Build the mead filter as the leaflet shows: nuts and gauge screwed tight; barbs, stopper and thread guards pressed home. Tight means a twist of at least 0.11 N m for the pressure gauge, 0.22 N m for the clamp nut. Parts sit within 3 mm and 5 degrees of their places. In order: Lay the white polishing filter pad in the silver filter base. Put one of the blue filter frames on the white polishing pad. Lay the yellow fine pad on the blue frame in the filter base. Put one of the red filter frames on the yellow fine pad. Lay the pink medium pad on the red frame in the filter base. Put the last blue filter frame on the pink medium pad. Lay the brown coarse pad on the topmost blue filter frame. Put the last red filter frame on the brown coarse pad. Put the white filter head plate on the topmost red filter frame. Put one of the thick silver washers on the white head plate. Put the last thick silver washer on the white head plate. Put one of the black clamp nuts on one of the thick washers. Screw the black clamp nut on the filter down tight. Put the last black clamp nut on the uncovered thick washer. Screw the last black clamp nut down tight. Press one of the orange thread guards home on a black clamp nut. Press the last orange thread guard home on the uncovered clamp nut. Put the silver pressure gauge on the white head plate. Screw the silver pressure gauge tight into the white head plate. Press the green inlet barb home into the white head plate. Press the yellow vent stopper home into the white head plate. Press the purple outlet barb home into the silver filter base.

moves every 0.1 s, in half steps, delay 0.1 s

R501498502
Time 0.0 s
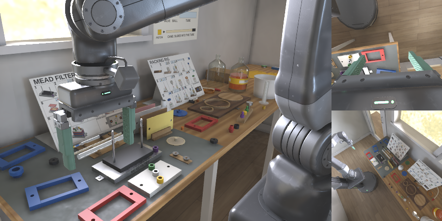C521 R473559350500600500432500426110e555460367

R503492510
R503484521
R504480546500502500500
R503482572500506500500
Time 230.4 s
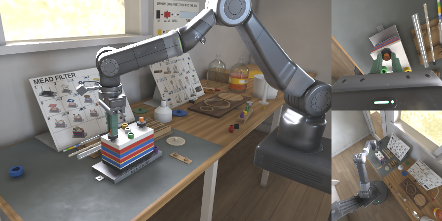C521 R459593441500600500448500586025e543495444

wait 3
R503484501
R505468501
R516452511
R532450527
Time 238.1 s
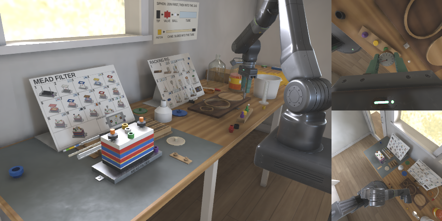C521 R603594576500600500464500593036e608469511

R417458421498408501500
R420464424500400500500
R423468427500394500500
R426474430498392501500
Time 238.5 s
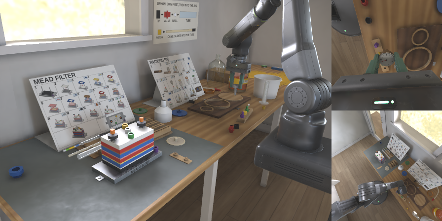C521 R586586560501600501411500546036e605463496

R427476431498392501500
R428478433498392501500
R428478433498392501500
R426480432498392501500
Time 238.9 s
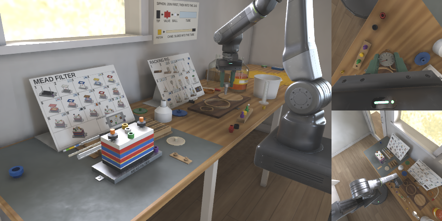C521 R571581546500600500405500469036e603461486

R426482432498392501500
R427484431500392500500
R427484431499394503500
R427486431498394501500
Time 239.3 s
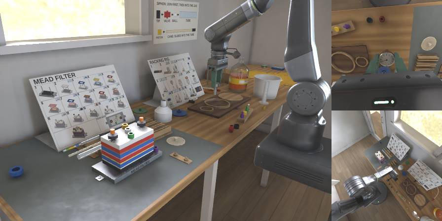C521 R555578532500600500456500410036e602460479

R428486433498392501500
R426488432500392500500
R426488432498392501500
R427490431498392501500
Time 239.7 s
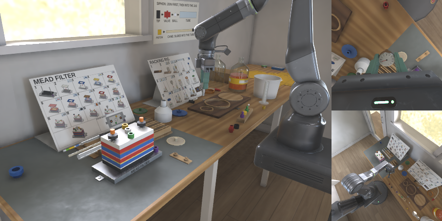C521 R539575517501600500533500406036e598460474

R428490433498392501500
R428492433498394501500
R427492431498394501500
R426494432499392503500
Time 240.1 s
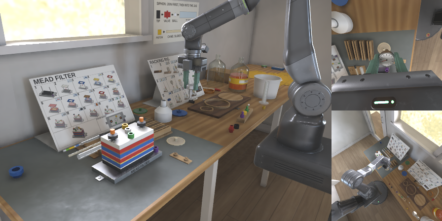C521 R521573501501600500594499466036e591461470

R427494431499392503500
R428496433498392501500
R427498431500392500500
R424500429500394500500
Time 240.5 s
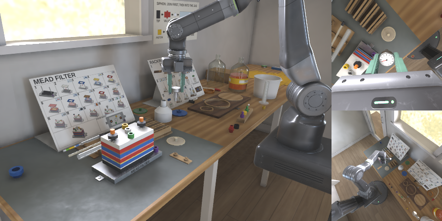C521 R507573488501600500594499535036e582465466

R420500426498398501500
R417504421498404501500
R412508417498412501500
R411514415498426501500
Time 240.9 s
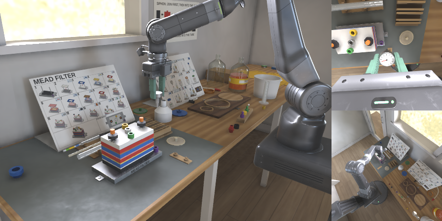C521 R489574472501600501548499587036e569471459

R412520417498442501500
R424528429499460503500
R439534443499476503500
R460534463498488501500
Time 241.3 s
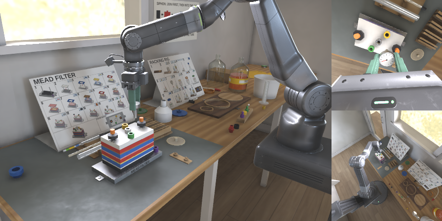C521 R472580456501600501518499598036e555481452

R478532478
R492520491
R501504497501500502500
hold
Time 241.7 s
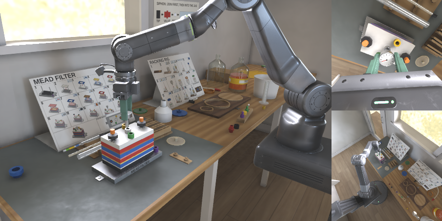C521 R469585453500600500516500599036e552485450

hold
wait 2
R504498502
R505498504
hold
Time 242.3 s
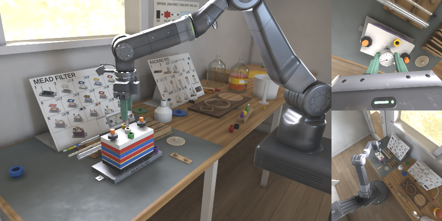C521 R469585453500600501516499599036e552485450

hold
hold
R504500500
R504504500
R502506499
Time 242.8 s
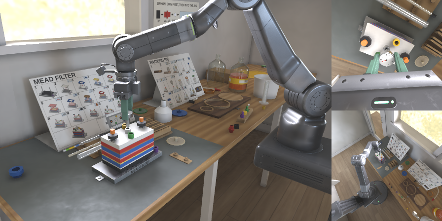C521 R469585454500600501516499599036e552485450

R502508499
R503508501
R503508501
R503506501
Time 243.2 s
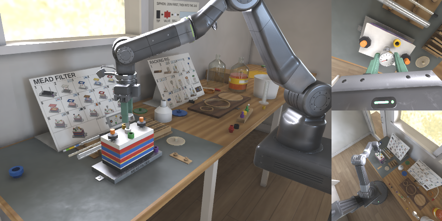C521 R469588454500600500516499599036e551486450

hold
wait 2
R503498501
R503502501
R503508501
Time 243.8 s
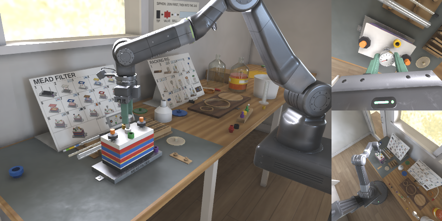C521 R469588454500600500516500599036e551486450

R503510501
R503498501
hold
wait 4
R503498501500548500500
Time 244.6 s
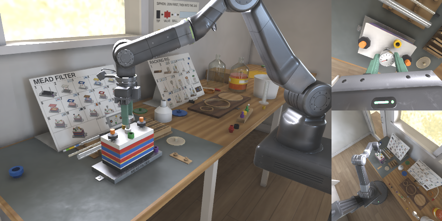C521 R469589454500600500516500599036e551486450

R503498501500598500500
R503498501500620500500
R503498501500620500500
R503498501500620500500
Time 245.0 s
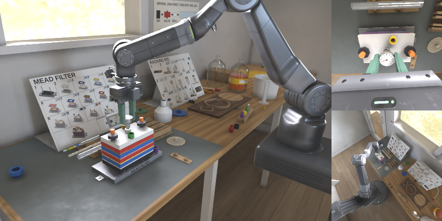C521 R469589454500600500574500567036e551486450

R503498501500620500500
R503498501500622500500
R503498501500622500500
R503498501500620500500
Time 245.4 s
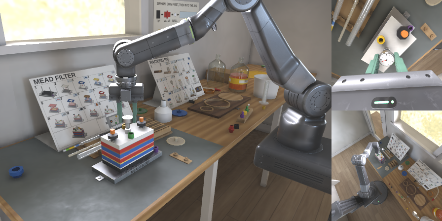C521 R469589454500600500599500485036e551486450

R503498501502620499500
R503498501502620499500
R503498501500620500500
R503498501500622500500
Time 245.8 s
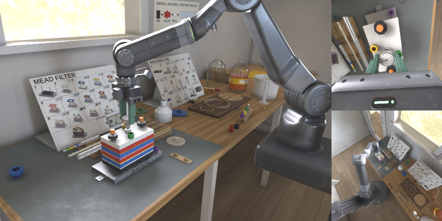C521 R469589454500600500552500414036e551486450

R503498501500622500500
R503498501500620500500
R503498501500620500500
R503498501502622499500
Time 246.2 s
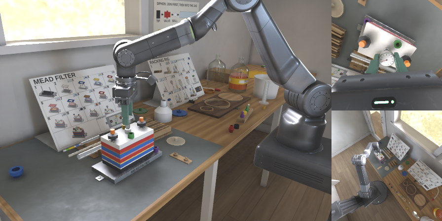C521 R469589453500600500466500406036e551486450

R503500501502622499500
R503500501500620500500
R503500501500620500500
R503500501502620499500
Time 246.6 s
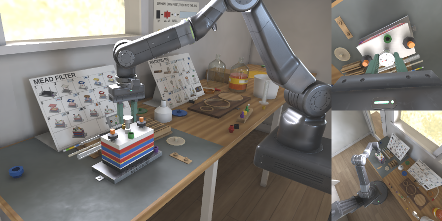C521 R469589453500600500406500467036e551486450

R503500501500620500500
R503500501500622500500
R503500501500622500500
R503500501500620500500
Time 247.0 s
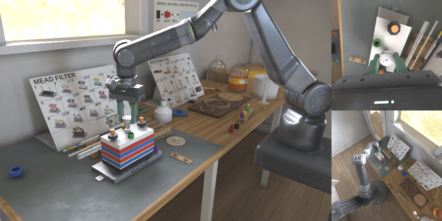C521 R469589453500600500415500552036e551486450

R503500501500612500510
R503500501500572500500
R503500501500528500500
hold
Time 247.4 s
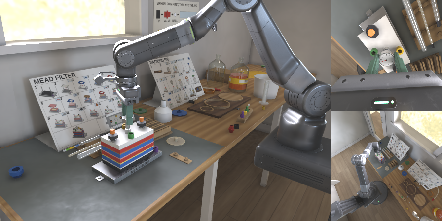C521 R469590454500600500463500593046e550486450

R502496499500492500500
R502496499500454500500
R502498499500412500500
R504498500500390500500
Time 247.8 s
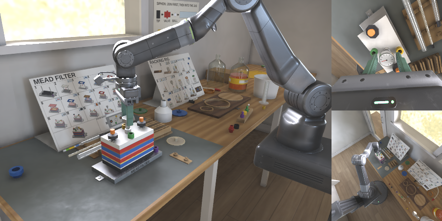C521 R469590453500600500444500583046e550486450

R504498500498386501500
R503498501498386501500
R503498501500386500500
R503498501500386500500
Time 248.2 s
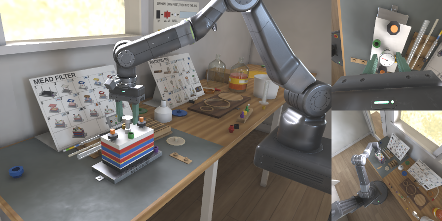C521 R469590453500600500401500514046e551486450

R503498501500386500500
R503498501500386500500
R503498501500386500500
R503498501500386500500
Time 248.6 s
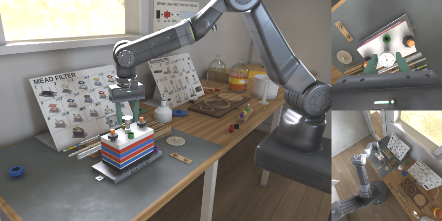C521 R469590453500600500423500436046e550486450

R503498501500386500500
R503498501500386500500
R503498501500386500500
R503498501500386500500
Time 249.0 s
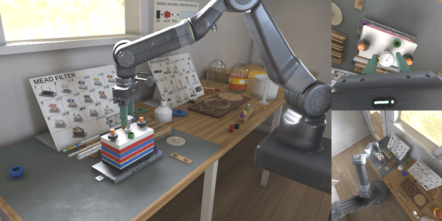C521 R469590454500600500496500400046e550486450

R503498501500386500500
R503498501498386501500
R501498502498388501500
R501496502500388500500
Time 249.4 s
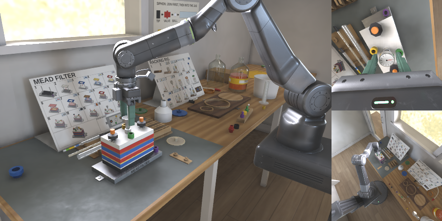C521 R469590454500600500571500430046e550486451

R502498499501386502500
R502498499501386502500
R503498501500386500500
R503498501500386500500
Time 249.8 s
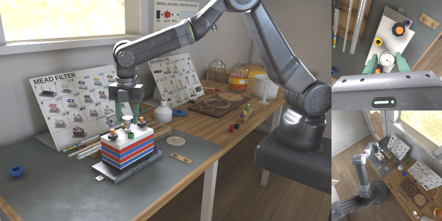C521 R469590454500600500599500516046e550486450

R503498501500386500500
R502498499500386500500
R502498499500386500500
R502498499498386501500
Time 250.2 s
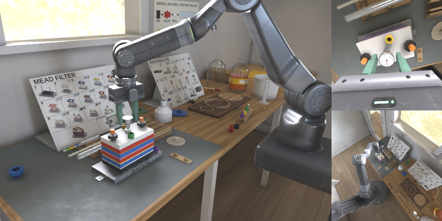C521 R469590454500600500554500584046e550486450

R504498500498394501478
R503498501500432500500
hold
hold
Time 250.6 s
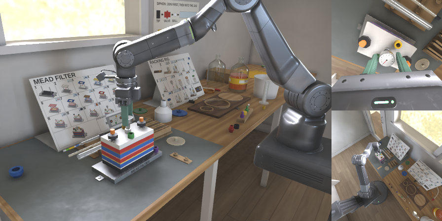C521 R469590454501600500507500600040e550486450

hold
hold
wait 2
R503498501500546500500
R503498501500592500500
